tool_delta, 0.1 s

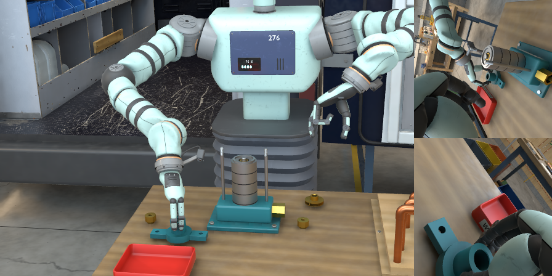R -93 627 1257, 0 100 0, 7 0 -100, 28, tips 13 19 104, 18 60 105, 3 60 105. L 248 435 1276, -12 91 -40, 96 0 -28, 36, tips 12 -6 104, 13 -73 105, 5 -36 62. Base. Camera 673, -1 32 95, 100 4 0

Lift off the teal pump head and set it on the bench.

R500499506500500500485t502520495i499487497m500494499 L500500500500500500499t500500500i500501500m500500500 B500500500
